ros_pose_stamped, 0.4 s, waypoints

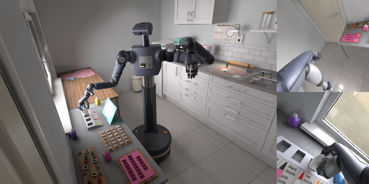R 357 -583 112, 0 0 -100, 57 -82 0, 37, tips 15 18 124, 23 69 125, 6 69 125, -10 43 56, -22 42 51. L 465 324 474, 0 0 -100, -100 0 0, 96, tips 15 12 123, 21 -106 124, 4 -106 125, -13 -107 122, -28 -104 102. Base. Camera 1537 117 860, -89 -13 -44, -11 99 -7
right_pose: {position: {x: 0.3572, y: -0.5835, z: 0.1122}, orientation: {x: -0.955, y: -0.298, z: -0.001, w: 0.001}}
right_gripper: {position: 0.0366}
right_thumb: {thumb_x: 0.0150, thumb_y: 0.0176, thumb_z: 0.1241}
right_index: {index_x: 0.0232, index_y: 0.0694, index_z: 0.1251}
right_middle: {middle_x: 0.0060, middle_y: 0.0690, middle_z: 0.1254}
right_ring: {ring_x: -0.0098, ring_y: 0.0428, ring_z: 0.0558}
right_little: {little_x: -0.0216, little_y: 0.0416, little_z: 0.0514}
left_pose: {position: {x: 0.4653, y: 0.3239, z: 0.4744}, orientation: {x: 0.707, y: -0.707, z: 0.000, w: 0.000}}
left_gripper: {position: 0.0960}
left_thumb: {thumb_x: 0.0151, thumb_y: 0.0120, thumb_z: 0.1231}
left_index: {index_x: 0.0211, index_y: -0.1057, index_z: 0.1242}
left_middle: {middle_x: 0.0040, middle_y: -0.1062, middle_z: 0.1253}
left_ring: {ring_x: -0.0125, ring_y: -0.1069, ring_z: 0.1215}
left_little: {little_x: -0.0281, little_y: -0.1044, little_z: 0.1022}
base: {forward: 0.0000, left: 0.0000, turn_left: 0.000}

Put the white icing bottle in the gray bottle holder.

right_pose: {position: {x: 0.3565, y: -0.5862, z: 0.0943}, orientation: {x: -0.953, y: -0.304, z: 0.001, w: 0.002}}
right_gripper: {position: 0.0226}
right_thumb: {thumb_x: 0.0154, thumb_y: 0.0328, thumb_z: 0.1213}
right_index: {index_x: 0.0229, index_y: 0.0636, index_z: 0.1239}
right_middle: {middle_x: 0.0055, middle_y: 0.0604, middle_z: 0.1226}
right_ring: {ring_x: -0.0099, ring_y: 0.0431, ring_z: 0.0556}
right_little: {little_x: -0.0213, little_y: 0.0416, little_z: 0.0514}
left_pose: {position: {x: 0.4652, y: 0.3243, z: 0.4737}, orientation: {x: 0.707, y: -0.707, z: 0.000, w: 0.000}}
